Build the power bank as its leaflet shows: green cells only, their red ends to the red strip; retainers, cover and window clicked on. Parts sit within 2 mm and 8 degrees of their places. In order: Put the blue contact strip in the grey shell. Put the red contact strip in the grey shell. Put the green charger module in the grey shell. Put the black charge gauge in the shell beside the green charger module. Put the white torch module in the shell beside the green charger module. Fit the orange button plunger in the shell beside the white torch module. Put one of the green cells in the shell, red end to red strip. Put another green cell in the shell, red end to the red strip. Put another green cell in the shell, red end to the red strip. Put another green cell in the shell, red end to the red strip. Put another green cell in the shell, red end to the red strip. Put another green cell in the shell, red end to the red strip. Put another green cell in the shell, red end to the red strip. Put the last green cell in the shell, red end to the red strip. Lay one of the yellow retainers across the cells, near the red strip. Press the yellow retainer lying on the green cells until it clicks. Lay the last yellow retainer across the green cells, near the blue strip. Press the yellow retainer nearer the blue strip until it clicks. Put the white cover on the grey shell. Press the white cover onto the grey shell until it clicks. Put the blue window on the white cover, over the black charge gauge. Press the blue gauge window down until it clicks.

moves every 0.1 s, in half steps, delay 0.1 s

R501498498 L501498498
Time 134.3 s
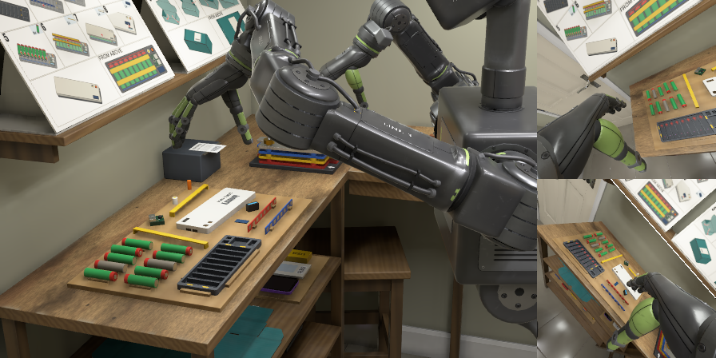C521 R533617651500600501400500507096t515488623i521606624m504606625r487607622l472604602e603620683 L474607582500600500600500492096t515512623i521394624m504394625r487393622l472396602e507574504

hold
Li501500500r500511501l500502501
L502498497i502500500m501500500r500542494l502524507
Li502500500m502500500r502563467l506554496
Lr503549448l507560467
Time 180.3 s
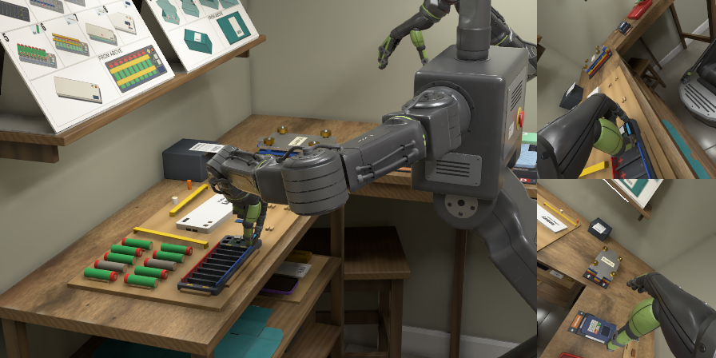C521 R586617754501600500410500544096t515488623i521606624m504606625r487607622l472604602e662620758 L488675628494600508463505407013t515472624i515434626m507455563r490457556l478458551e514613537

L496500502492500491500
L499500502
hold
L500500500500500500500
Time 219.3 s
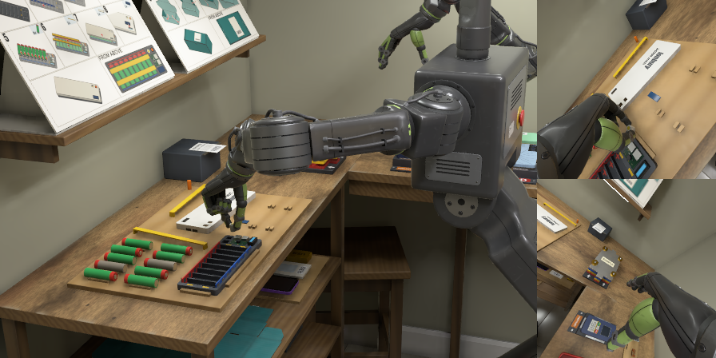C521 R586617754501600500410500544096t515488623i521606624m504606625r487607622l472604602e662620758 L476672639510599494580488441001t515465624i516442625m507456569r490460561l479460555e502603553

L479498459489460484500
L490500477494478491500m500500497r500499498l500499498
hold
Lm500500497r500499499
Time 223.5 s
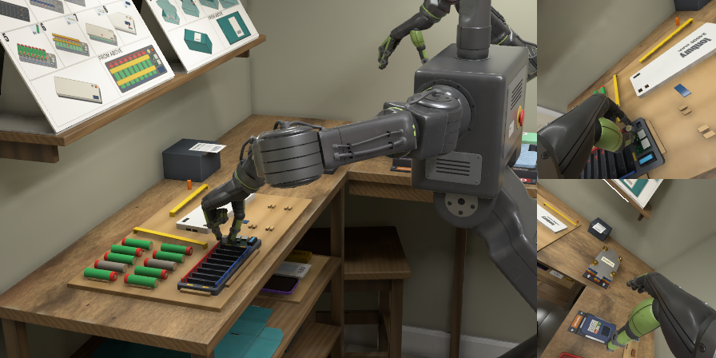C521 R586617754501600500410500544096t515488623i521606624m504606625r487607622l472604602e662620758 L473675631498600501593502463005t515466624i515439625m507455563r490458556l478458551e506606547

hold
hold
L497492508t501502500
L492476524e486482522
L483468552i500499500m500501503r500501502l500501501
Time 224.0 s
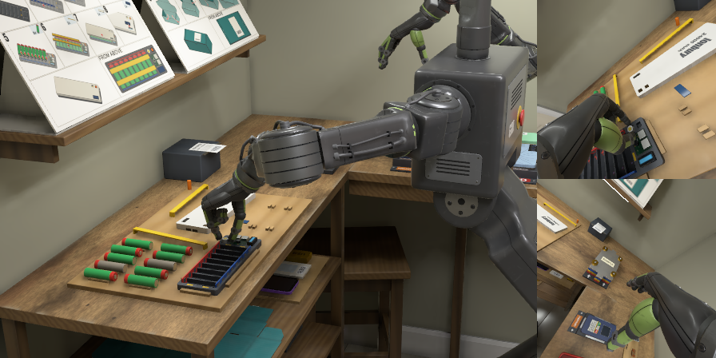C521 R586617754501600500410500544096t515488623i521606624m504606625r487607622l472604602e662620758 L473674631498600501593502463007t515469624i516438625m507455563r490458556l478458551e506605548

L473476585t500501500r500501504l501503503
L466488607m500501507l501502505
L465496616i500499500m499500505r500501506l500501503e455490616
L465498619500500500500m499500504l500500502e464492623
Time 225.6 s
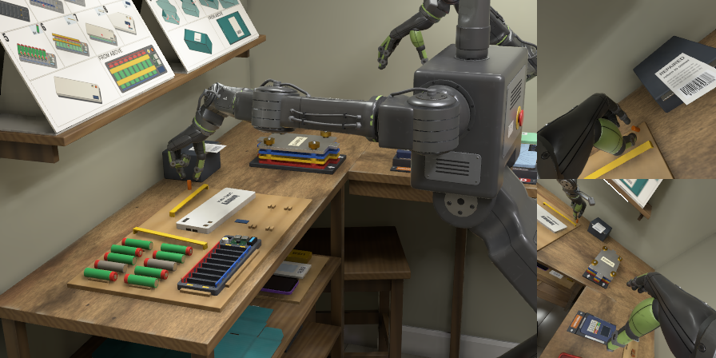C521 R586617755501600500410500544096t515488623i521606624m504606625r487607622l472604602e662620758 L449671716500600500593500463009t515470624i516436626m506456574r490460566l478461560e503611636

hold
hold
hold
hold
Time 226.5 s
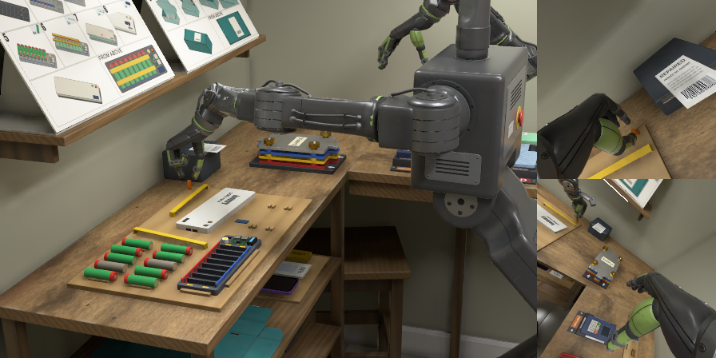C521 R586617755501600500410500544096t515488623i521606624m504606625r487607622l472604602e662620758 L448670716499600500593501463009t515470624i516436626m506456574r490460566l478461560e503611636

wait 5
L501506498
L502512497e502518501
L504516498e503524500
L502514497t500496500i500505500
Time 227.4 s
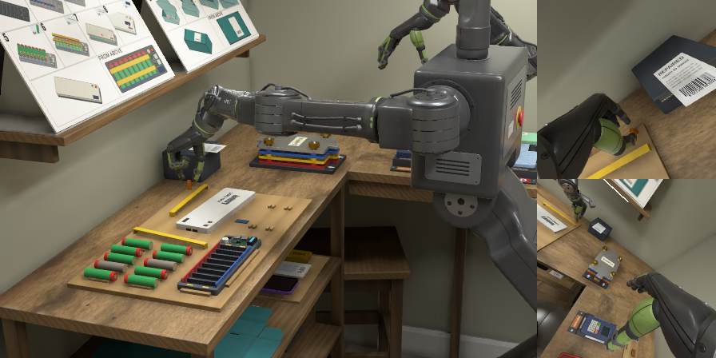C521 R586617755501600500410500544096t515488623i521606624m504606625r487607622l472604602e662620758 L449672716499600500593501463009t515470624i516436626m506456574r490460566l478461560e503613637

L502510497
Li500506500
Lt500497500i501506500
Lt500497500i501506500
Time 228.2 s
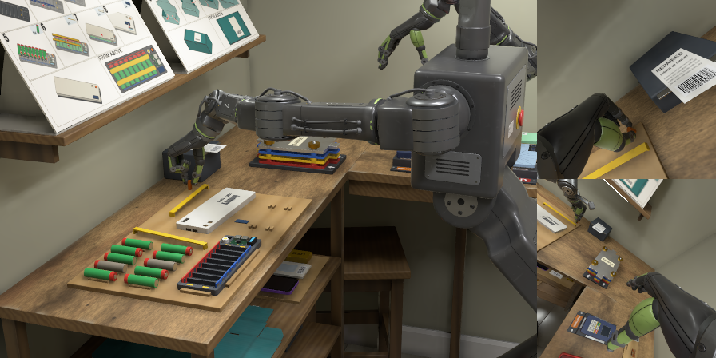C521 R586617755501600500410500544096t515488623i521606624m504606625r487607622l472604602e662620758 L449674716499600500593501463000t515466624i517445626m506456574r490460566l478461560e503615636

L505484484501500498500t501491498i501508498m500500497r500500497l501500497
L511472463501500496500m500500497r500500497
L519474432498500493500i502509497m500500497r500500497l501500497
L528486406497500490500i502511496m500500497r500500497
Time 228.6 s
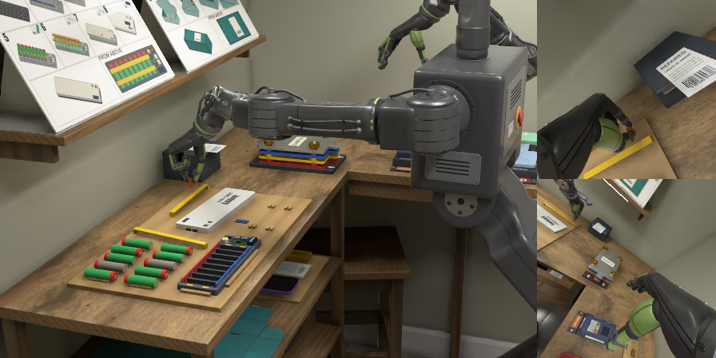C521 R586617755501600500410500544096t515488623i521606624m504606625r487607622l472604602e662620758 L450671711501600500593499463000t515465624i516445626m506456569r490460562l479461556e500613631

L533494390496500489500t501491497m500500497r500500497l500500498
L535498384495500486500i501509497m500500497r500499497l500500498e472482388
L535498384495500486500m500500497l500499498
L535496384495500486500
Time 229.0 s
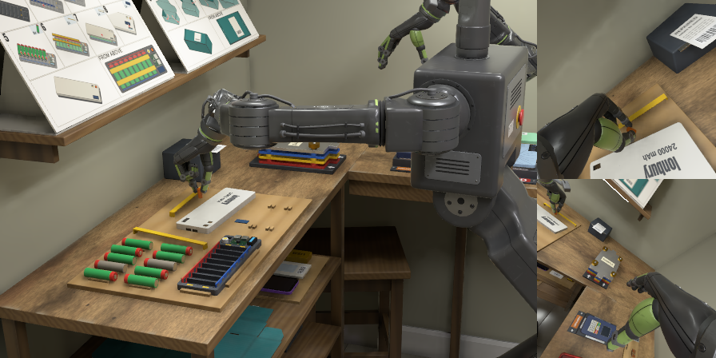C521 R585617754501600500410500544096t515488623i521606624m504606625r487607622l472604602e662620758 L457670688509600497593491464000t515465624i517445626m506456565r490460558l479461553e492609607

L537500382492500487500m500499498r499499498l500499499
L535498384494500485500
Re499500502 L535500384495500486500e516490396
L535500384495500486500r500498499l500499499
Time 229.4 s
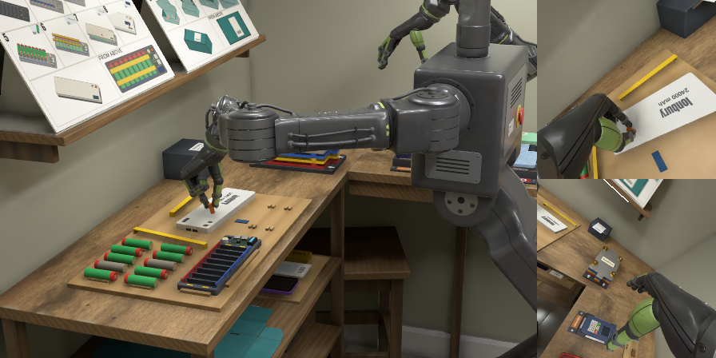C521 R586617755501600500410500544096t515488623i521606624m504606625r487607622l472604602e663620757 L465670663517598494592481464000t515465624i516445626m506455563r490459557l479460552e491608584

L535498388494500488500
L530498397494500488500
L524500423496502489500
L515500451
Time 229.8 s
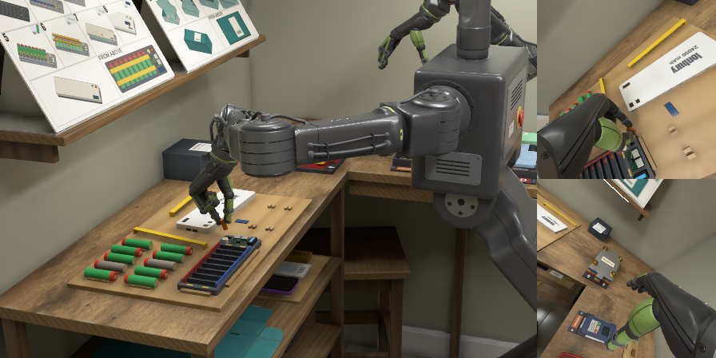C521 R586617754501600500410500544096t515488623i521606624m504606625r487607622l472604602e662620758 L472670640525596490590473465000t515465624i516445626m506455563r490457556l478459551e497607563

L507498478
hold
L500498500498500499500
hold
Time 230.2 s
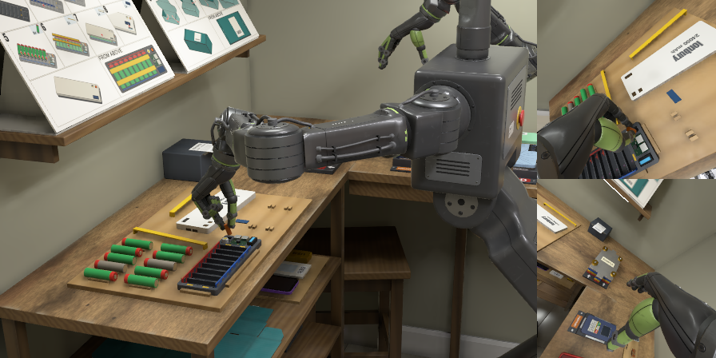C521 R586617754501600500410500544096t515488623i521606624m504606625r487607622l472604602e662620758 L474670636527596490589471465000t515465624i516445626m506455563r490457556l478459551e500607557

hold
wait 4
L498504499t502491498
L497508500500500497500
L497510500
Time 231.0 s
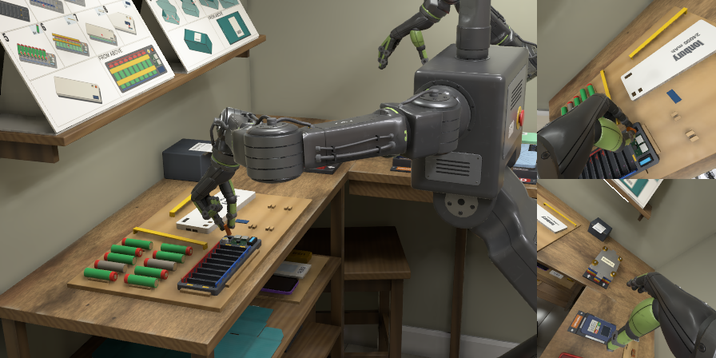C521 R586617754501600500410500544096t515488623i521606624m504606625r487607622l472604602e662620758 L473671636527596489589471465000t516465624i516445626m506455563r490457556l478459551e500607557

L497510500500498497500
L497508500
L497502500502500501500
L501498498506500509500
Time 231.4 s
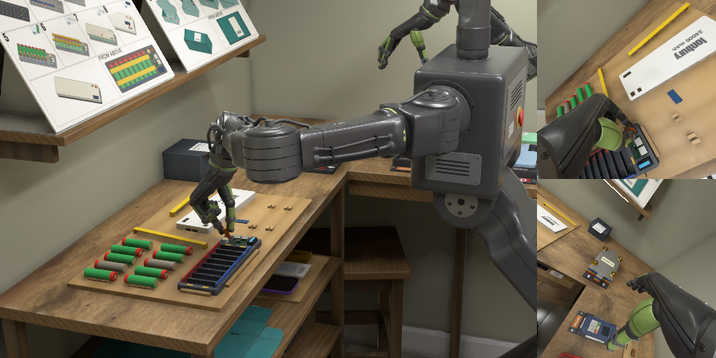C521 R586617754501600500410500544096t515488623i521606624m504606625r487607622l472604602e662620758 L473673636529595489589469466000t516465624i516445626m506455563r490457556l478459551e499608558

L505498496507500518500
L506498495509500522500
L508498496509500522500
L508500496509500522500
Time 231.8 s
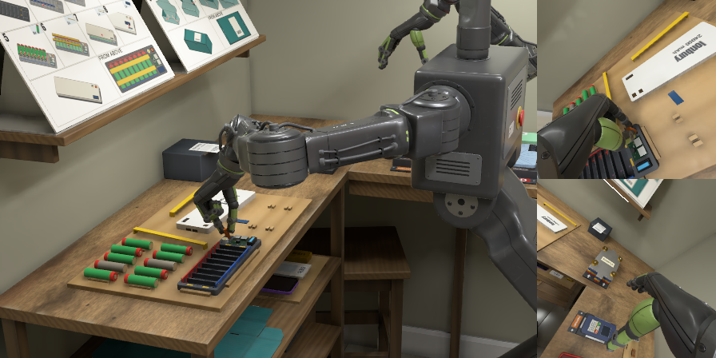C521 R586617754501600500410500544096t515488623i521606624m504606625r487607622l472604602e662620758 L473673636517598494592482464000t516465624i516445626m506455563r490457556l478459551e501609555

L508500496509500522500e512504481
L508500496509500522500e512504481
L507500498508500519500e510508483
L505500496506500512500
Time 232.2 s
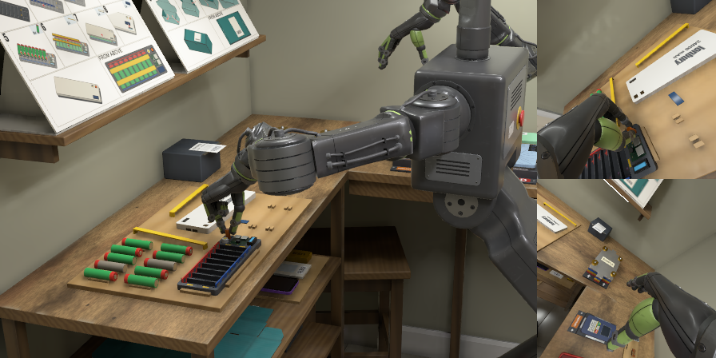C521 R586617754501600500410500544096t515488623i521606624m504606625r487607622l472604602e662620758 L474673636501600500593500464000t516465624i516445626m506455563r490457556l478459551e503610551

hold
L501500498
hold
hold
hold
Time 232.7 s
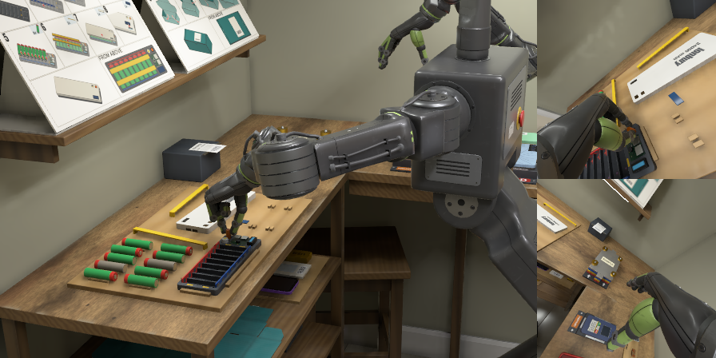C521 R586617754501600500410500544096t515488623i521606624m504606625r487607622l472604602e662620758 L475673636497600502593503464000t516465624i516445626m506455563r490457556l478459551e504611549

hold
hold
L499500502
hold
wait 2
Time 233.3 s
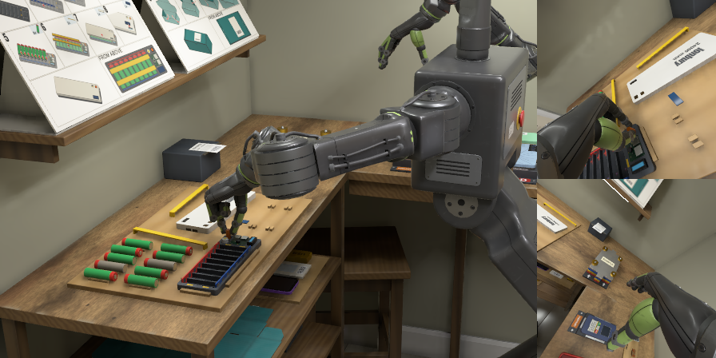C521 R586617754501600500410500544096t515488623i521606624m504606625r487607622l472604602e662620758 L475673636497600502593503464000t516465624i516445626m506455563r490457556l478459551e504611550

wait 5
Lt501495498i501505498
Lt500499500i500501500
Lt500502500i500498500
Lt500504500i499496500
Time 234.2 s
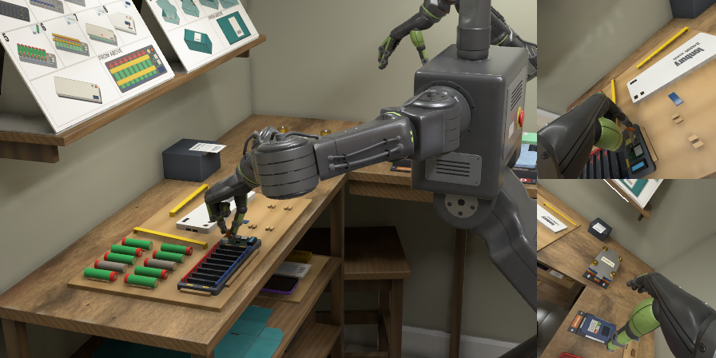C521 R586617754501600500410500544096t515488623i521606624m504606625r487607622l472604602e662620758 L475673636497600502593503464001t516465624i517444626m506455563r490457556l478459551e504611550

Lt500507500i499492499m500500502r500501502l500501501
Lt500507500m500502504r500502504l500501503
Lt499506500i499497499m500503505r500503505
Lt499504500m500501506r500501506l501501505
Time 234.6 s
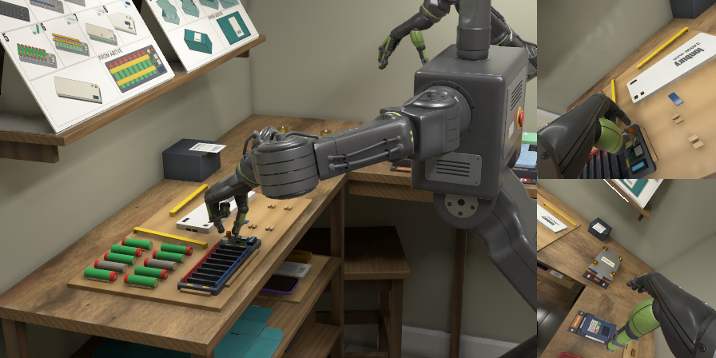C521 R586617754501600500410500544096t515488623i521606624m504606625r487607622l472604602e662620758 L475673636497600502593503464009t516470624i516437626m506456565r490458558l478460552e504611550

L495494494t499515500i500490500
L483480480t500529498i500477500m500499504r500499503l500500503
L465474461t500522499i500477500r500500502l500500502
L444484438498500499500t500509500m500500503r500500502
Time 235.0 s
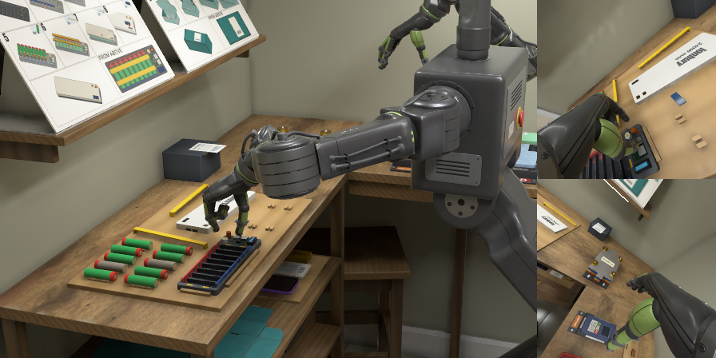C521 R586617754501600500410500544096t515488623i521606624m504606625r487607622l472604602e662620758 L473671634497600502593503464031t515487624i515425626m507457571r490459564l478461557e505610548

L428494420l500500501
L421498412t500498501l501500501e537494455
L420500410e531494466
L420500410498500499500t500499500r500501500e525496474
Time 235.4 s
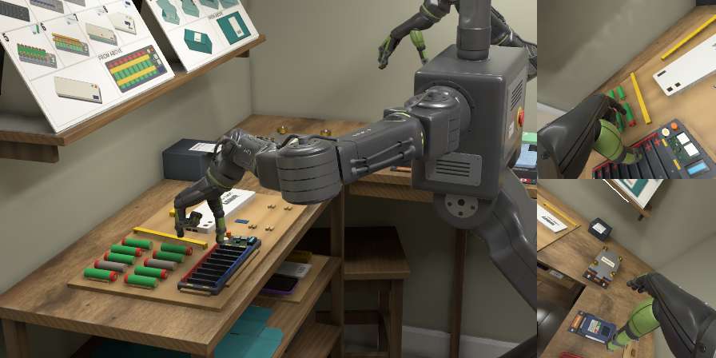C521 R586617754500600500410500544096t515488623i521606624m504606625r487607622l472604602e662620758 L459669618498600501593502463047t515496624i515411625m507457574r490459566l478461559e513609539

L419502411e515500484
L421508415e509502492
L433512426500500500500e500502497
L453510447
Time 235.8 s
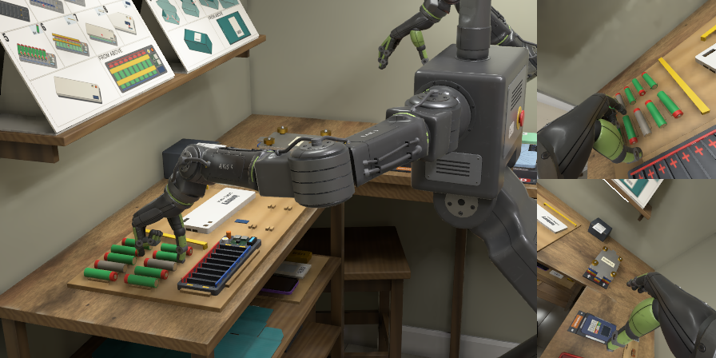C521 R586617754501600500410500544096t515488623i521606624m504606625r487607622l472604602e662620758 L442670599499600501593501464046t515495625i515411625m507457574r490460566l479461559e517609535

L473504469
hold
L498498499
hold
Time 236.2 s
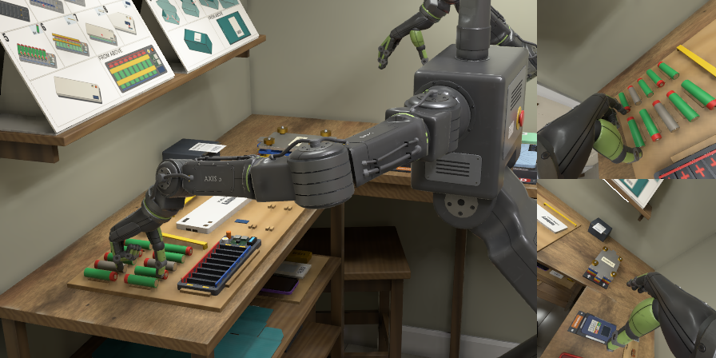C521 R586617754501600500410500544096t515488623i521606624m504606625r487607622l472604602e662620758 L435672591499600501593501464046t515495624i515411625m507457574r490460566l479461559e517609535

hold
hold
hold
L502500501
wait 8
L500506500
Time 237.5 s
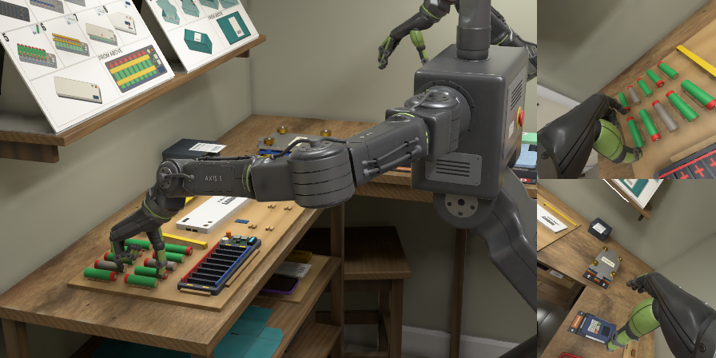C521 R586617754501600500410500544096t515488623i521606624m504606625r487607622l472604602e662620758 L435672591499600500593501464046t515495624i515411625m507457574r490460566l479461559e517609535

L500514500
L500520500
L500518500
L500510500
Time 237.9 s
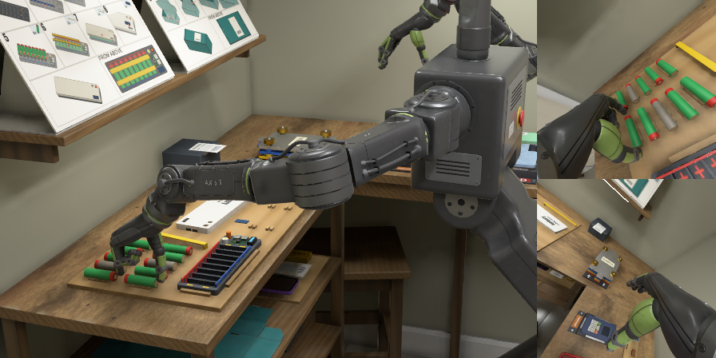C521 R586617754501600500410500544096t515488623i521606624m504606625r487607622l472604602e662620758 L435675591499600500593501464046t515495624i515411625m507457574r490460566l479461559e516609536

hold
hold
Lt500496500i500506500
hold
Lt500496500i500506500
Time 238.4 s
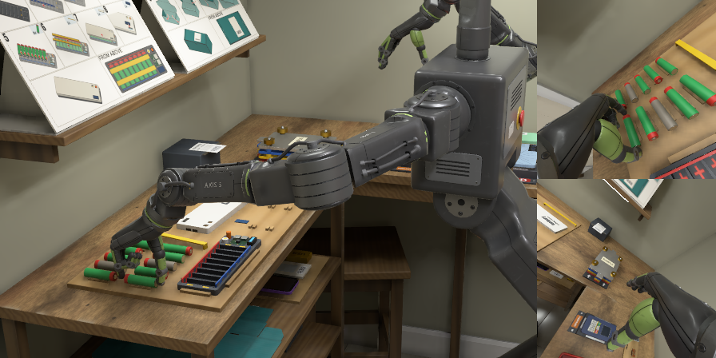C521 R586617754501600500410500544096t515488623i521606624m504606625r487607622l472604602e662620758 L435676591499600500593501464043t515493624i515414625m507457574r490460566l479461559e516610536

Lt500499500i500502500
Lt500494500i500507500m500500499r500500499l500500499
Lt501489500i501512500m500500497r500500497l500500497
L503496500t500487499i501513499
L514484498500502497500t500486499i501513499m500500497r500500497l501500497
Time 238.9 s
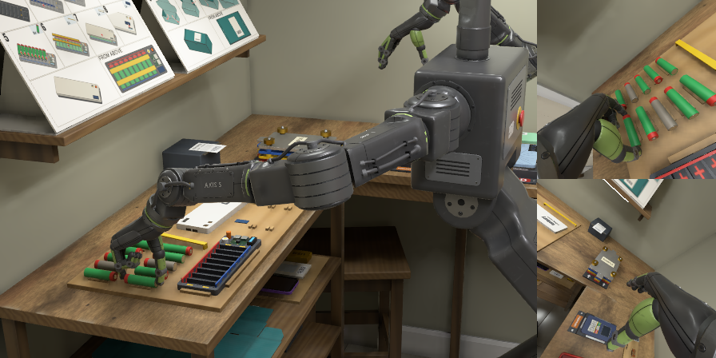C521 R586617754501600500410500544096t515488623i521606624m504606625r487607622l472604602e662620758 L435676591499600500593501464041t515493624i515417625m507457573r490460564l479461558e516610536

L531470496i501513499m500500497r500500497
L560466490498500496500m500500497r500500497l500499498
L586472485496498492500t501486499m500500497r500500497l500500498
L598482484496498492500
